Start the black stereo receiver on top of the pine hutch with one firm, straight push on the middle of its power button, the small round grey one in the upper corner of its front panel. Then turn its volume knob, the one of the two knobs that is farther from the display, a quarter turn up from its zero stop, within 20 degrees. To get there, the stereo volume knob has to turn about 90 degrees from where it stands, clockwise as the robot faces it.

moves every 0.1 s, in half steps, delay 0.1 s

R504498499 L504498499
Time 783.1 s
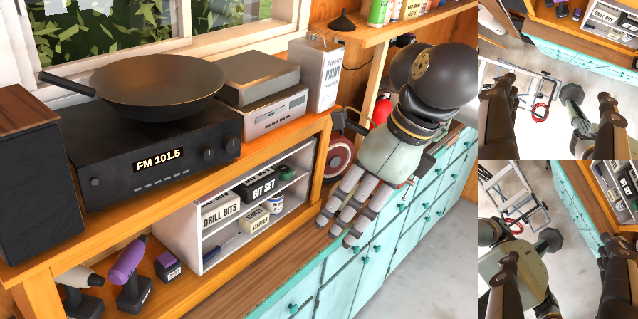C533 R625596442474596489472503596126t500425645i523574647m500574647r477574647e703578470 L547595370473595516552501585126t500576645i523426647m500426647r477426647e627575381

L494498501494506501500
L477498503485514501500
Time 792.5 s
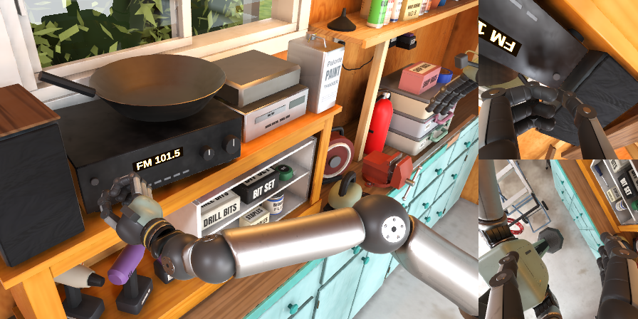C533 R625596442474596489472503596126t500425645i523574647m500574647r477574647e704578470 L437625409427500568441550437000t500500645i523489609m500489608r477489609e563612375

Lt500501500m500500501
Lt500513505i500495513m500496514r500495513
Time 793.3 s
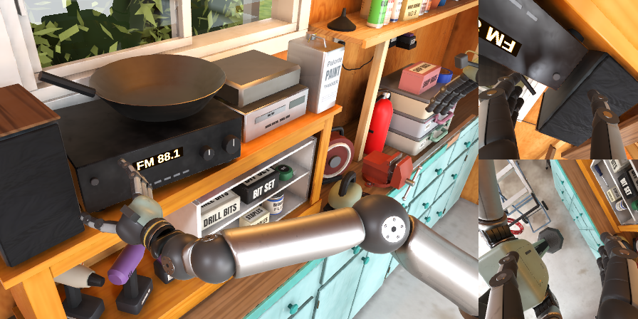C533 R625596442474596489472503596126t500425645i523574647m500574647r477574647e704578470 L437625409427500568441550437117t500564649i523430647m500430648r477430647e563612375

hold
L510498502t500502499i500502500m500502500r500502500
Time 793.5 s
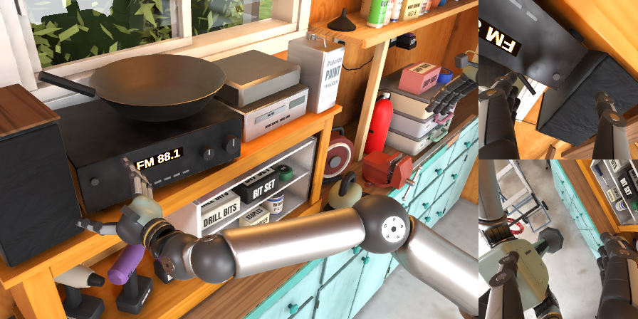C533 R625596442474596489472503596126t500425645i523574647m500574647r477574647e704578470 L437625409427500568441550437126t500572647i523427647m500427647r477427647e563612375

L527500516502500498500t500496500i500507500m500506500r500507500
L547500531503502497500t500493500i500510500m500509500r500510500
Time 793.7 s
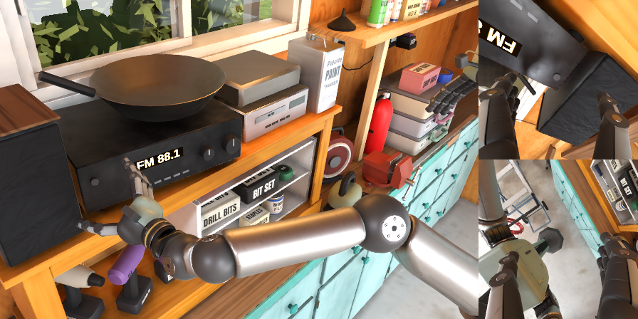C533 R625596442474596489472503596126t500425645i523574647m500574647r477574647e704578470 L438626409427500568441550437126t500574645i523427647m500426647r477427647e563611376

L567502548503506495500t500490499i500510499m500510499r500510499
L582504557505506495500t500490499i500510499m500510499r500510499
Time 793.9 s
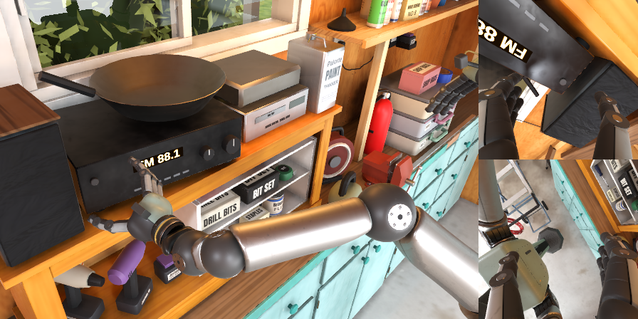C533 R625596442474596489472503596126t500425645i523574647m500574647r477574647e704578470 L443626413428500569441552438118t500569646i523435647m500434647r477435647e566608379

L588506558505506495500t500492500i500510500m500510500r500510500
L586504558505508495500t500493500i500511500m500510500r500511500
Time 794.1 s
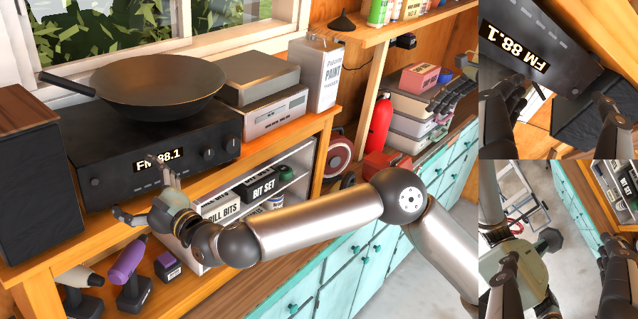C533 R625596442474596489472503596126t500425645i523574647m500574647r477574647e704578471 L453627420429500570441555441105t500563645i523441646m500440647r477441646e572604385

L582504557506508493500t500494500i500511500m500511500r500511500
L582506555506506493500t500493500i500512500m500511500r500512500
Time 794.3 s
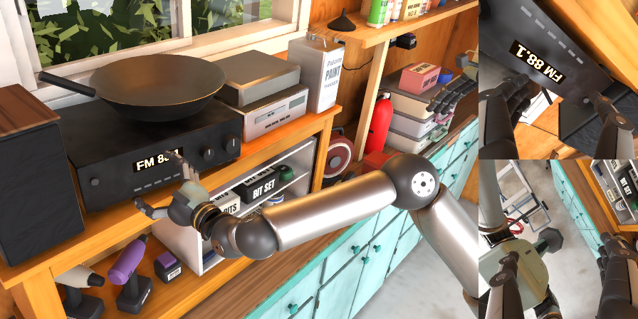C533 R625596442474596489472503596126t500425645i523574647m500574647r477574647e704578470 L462628426431500572440557443096t500560645i523447647m500446647r477447647e578600389

L584506557506506493500t500492500i500505500m500511500r500505500
L585506560506508493500t500491499i500505500m500505500r500505500
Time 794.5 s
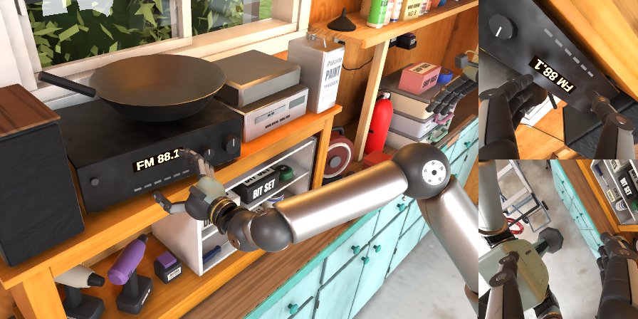C533 R625596442474596489472503596126t500425645i523574647m500574647r477574647e704578470 L468628431432500573441559445088t500557645i523453646m500451647r477453646e583597394

L585504560506508493500t500491499i500504500m500504500r500504500
L586506558506506493500t500490500m500502500
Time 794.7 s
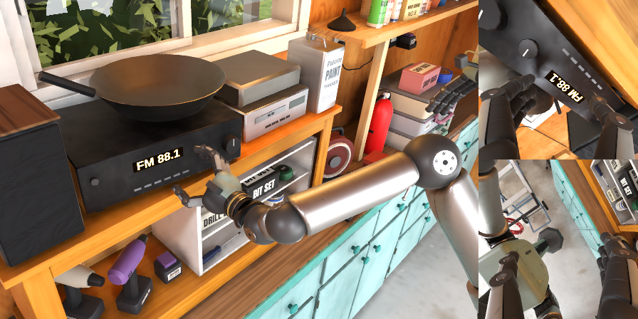C533 R625596442474596489472503596126t500425645i523574647m500574647r477574647e704578470 L477629437434500575441562448079t500553645i523455647m500456647r477455647e590594398

L586506558506506493500t500495500i500505500m500506500r500505500
L584506557505508495500t500501500i500501500m500501500r500501500
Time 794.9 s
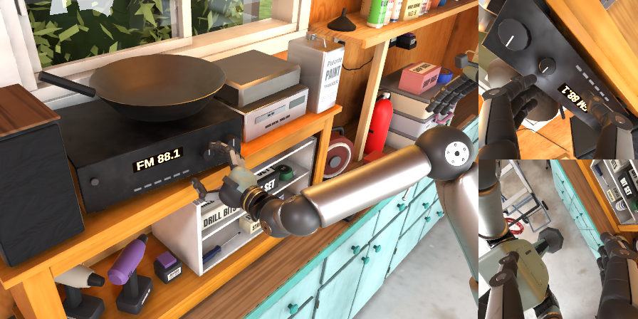C533 R625596442474596489472503596126t500425645i523574647m500574647r477574647e704578470 L488631445436500577442565452071t500547645i523458647m500458647r477458647e596593402

L582504557505508495500t500499500
L578506554504506493500t500497500i500501500m500501500r500501500
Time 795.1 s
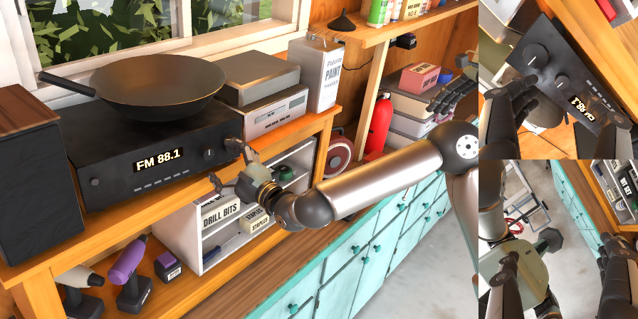C533 R625596442474596489472503596126t500425645i523574647m500574647r477574647e704578470 L497631452438499579442567455069t500547645i523460647m500460647r477460647e603591405

L564504543503506495500t500487499i500506500m500506500r500506500
L545502528503504497500t500499500i500499500m500499500r500499500e526494502
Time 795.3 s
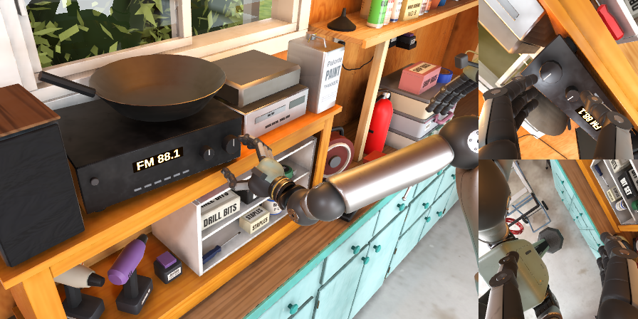C533 R625596442474596489472503596126t500425645i523574647m500574647r477574647e704578470 L505632458440500580443570457068t500545645i523460647m500459647r477460647e610591409

L522500511t500497500i500499500m500499500r500499500e510492492
Lt500503500i500496500m500496500r500496500
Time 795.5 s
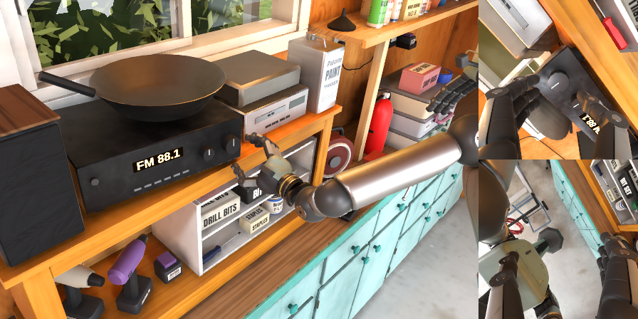C533 R626596443474596489472504596126t500425645i523574647m500574647r477574647e704578470 L509632461441500580443571458062t500541645i523461647m500461647r477461647e614590409

Li500498500m500498500
L500498498
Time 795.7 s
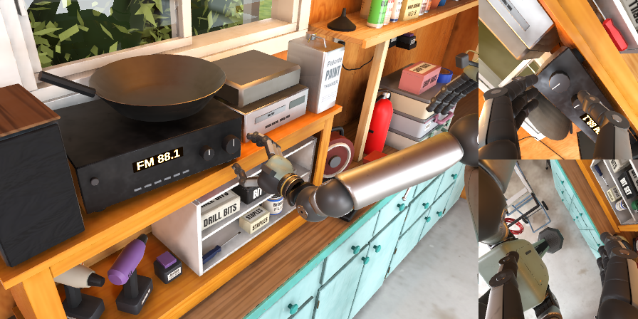C533 R625596442474596489472503596126t500425645i523574647m500574647r477574647e704578470 L509633460441500580443571458065t500542645i523459647m500459647r477459647e614589409

L500498502t500498500i500502500m500502500r500502500
L493498513500502500500t500498500i500501500m500501500r500501500
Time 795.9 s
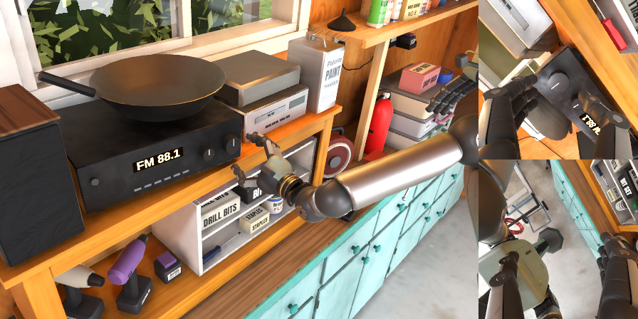C533 R625596442474596489472503596126t500425645i523574647m500574647r477574647e704578470 L508633460441500580443571458066t500542645i523459647m500459647r477459647e614589409

L485498523t500491500i500504500m500504500r500505500
L477498532t500499500i500502500m500501500r500502500
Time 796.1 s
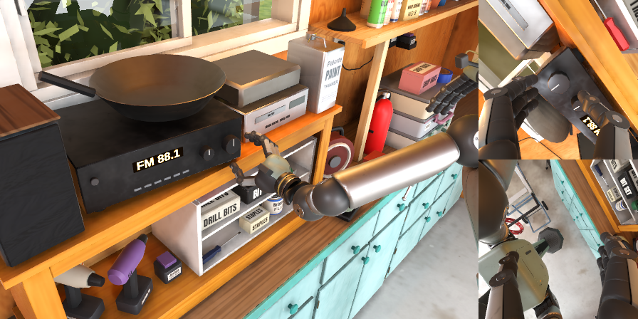C533 R625596442474596489472503596126t500425645i523574647m500574647r477574647e704578470 L507633462441500581443571459064t500541645i523460647m500460647r477460647e613590409

L475500531t500496500i500502500m500502500r500502500
L479500528t500501500i500502500m500502500r500501500
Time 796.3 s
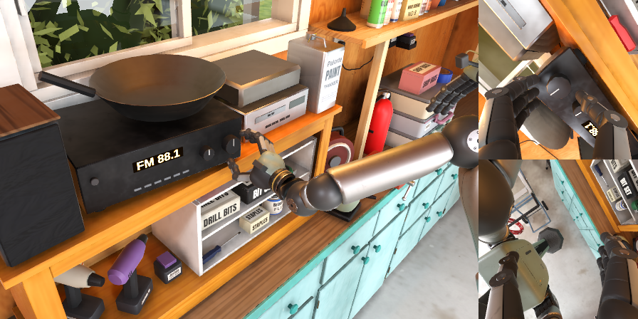C533 R625596442474596489472503596126t500425645i523574647m500574647r477574647e704578470 L504633466442500581443571459059t500538645i523462647m500461647r477462647e611591410

L485498521
L491496514i500501500
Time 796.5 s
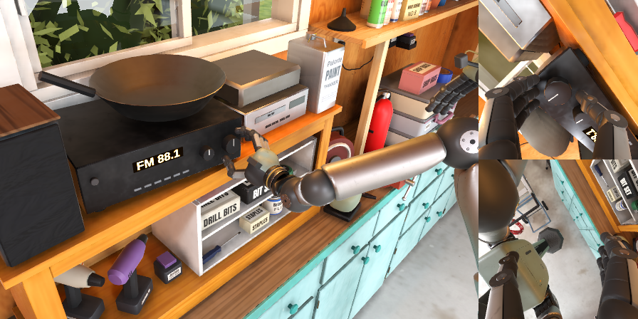C533 R625596442474596489472503596126t500425645i523574647m500574647r477574647e704578470 L501633469442500581443571459058t500538645i523462647m500462647r477462647e610592411

L498496508r500501500
L502498502
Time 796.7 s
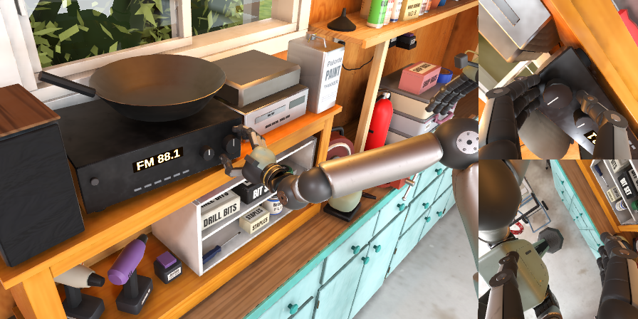C533 R625596442474596489472503596126t500425645i523574647m500574647r477574647e704578470 L500633471441500581443571459058t500538645i523463647m500463647r477462647e609593411

hold
hold
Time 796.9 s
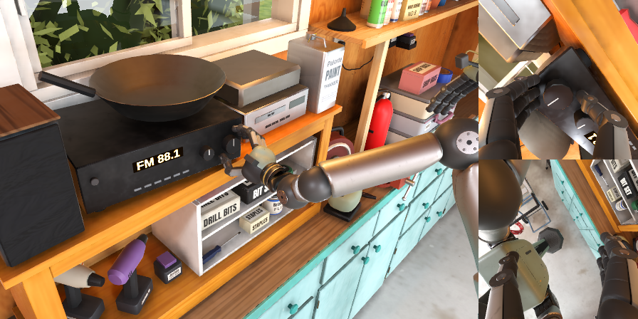C533 R625596442474596489472503596126t500425645i523574647m500574647r477574647e704578470 L500633471441500581443571459058t500538645i523463647m500463647r477463647e609593412

Lt500498500i500502500m500502500r500502500
Lt500494500i500506500m500506500r500506500
Lt500491500i500509500m500509500r500509500
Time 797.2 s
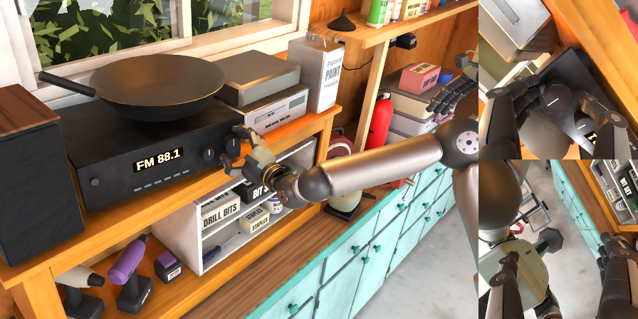C533 R625596442474596489472503596126t500425645i523574647m500574647r477574647e704578470 L500633471441500581443571459058t500538645i523463647m500463647r477463647e609593412

Lt500489500i500511500m500511500r500511500
Lt500499500i500501500m500501500r500501500
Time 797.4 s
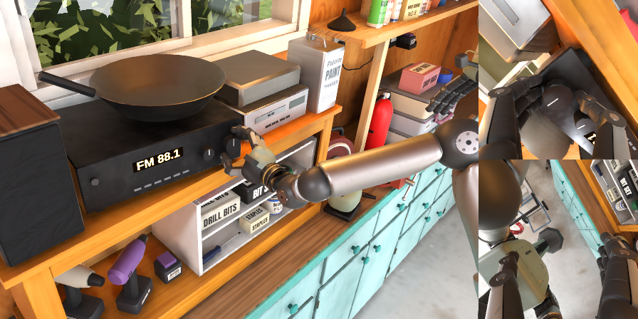C533 R625596442474596489472503596126t500425645i523574647m500574647r477574647e704578470 L500633471441500581443571459050t500535645i523467647m500467647r477467647e609593412

Lt500492498i500503499m500505499r500503499
Lt500481494i500507498m500510497r500507498
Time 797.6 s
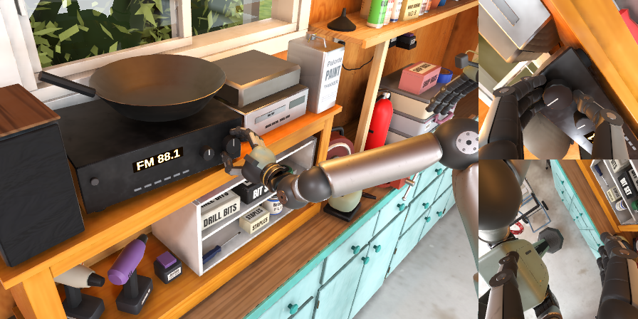C533 R625596442474596489472503596126t500425645i523574647m500574647r477574647e704578470 L500633471441500581443571459046t500532645i523472647m500469647r477471647e609593412

Lt500472489i500513496m500516495r500513496
L504496499497500503500t500474490
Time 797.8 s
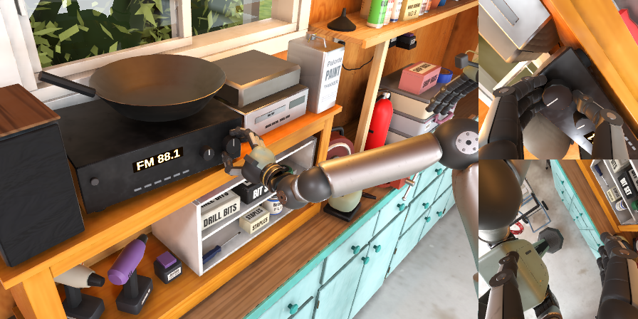C533 R625596442474596489472503596126t500425645i523574647m500574647r477574647e704578470 L500633471441500581443571458043t500529644i523475646m500469647r477475646e609593412

L506494499488500516500t500473490i500510498m500523495r500511498
L509494498479500532500m500524495r500510498e503512515
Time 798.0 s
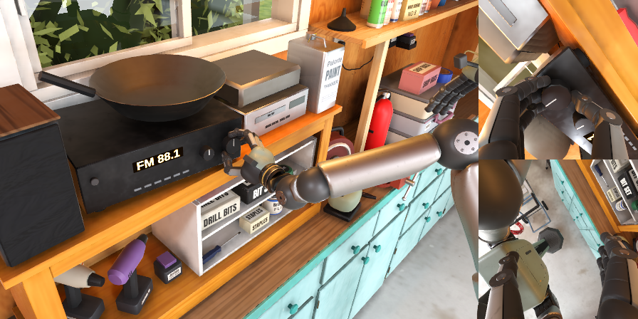C533 R625596442474596489472503596126t500425645i523574647m500574647r477574647e704578470 L499633471441500581441569457042t500527644i523479644m500468646r477478645e609593412

L508494500467500550500i500507499e498506508
L506494499456500562500m500523494e499502504
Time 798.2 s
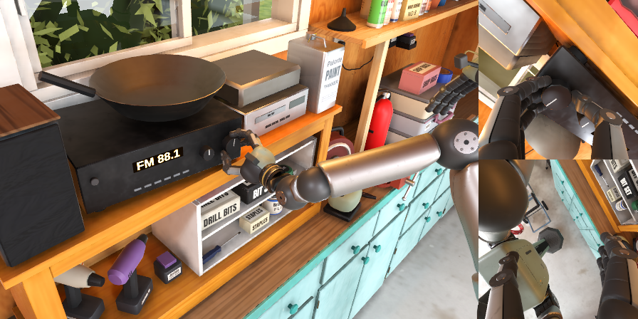C533 R625596442474596489472503596126t500425645i523574647m500574647r477574647e704578470 L500633471442500581435560453041t500528644i523480645m500469647r477478645e610595413

L506494499452500567500e500502502
L508496500450500569500e500504502
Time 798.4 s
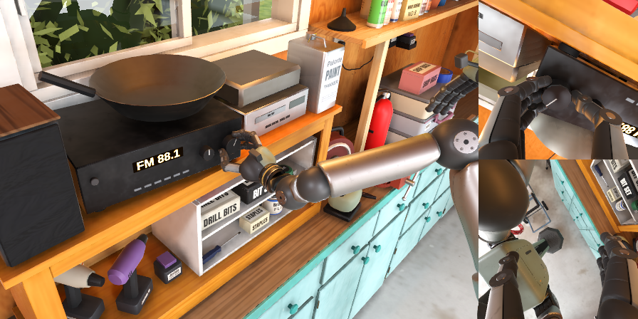C533 R625596442474596489471503596126t500425645i523574647m500574647r477574647e704578470 L499633471442500581422528444041t500528644i523481645m500469647r477479645e609595414

L508496500450500569500e500502502
L508496500452500567500e498500500
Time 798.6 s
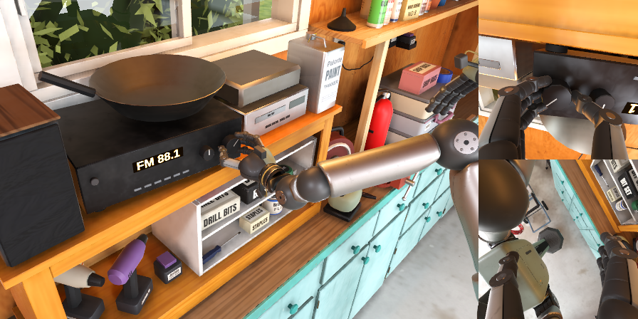C533 R625596442474596489472503596126t500425645i523574647m500574647r477574647e704578470 L499633471442500581419497442041t500528644i523481645m500469647r477478645e609595414

L508498500452500569500e498502502
L508498500453500565500t500474490i500505498m500522494e498500500
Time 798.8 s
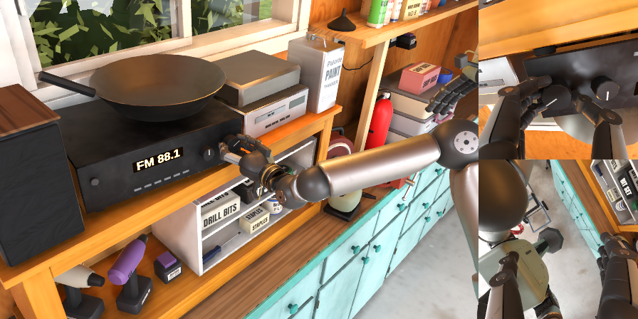C533 R625596442474596489472503596126t500425645i523574647m500574647r477574647e704578470 L499633471442500581424466445041t500528644i523481645m500469647r477478645e609595413

L510498500462500553500e498500498
L510500500473500537500e499504504
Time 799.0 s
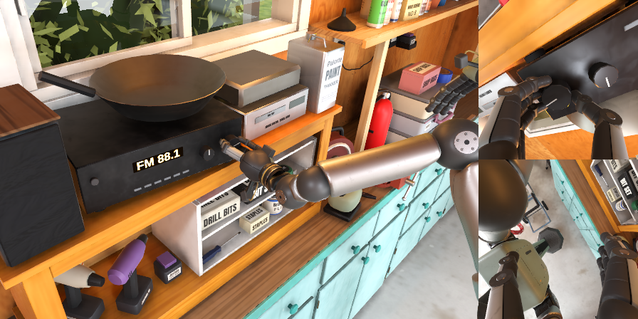C533 R625596442474596489472503596126t500425645i523574647m500574647r477574647e704578470 L499633471442500581435441453041t500528644i523481645m500469647r477479645e609594413

L508500500487500520500e499504506
hold
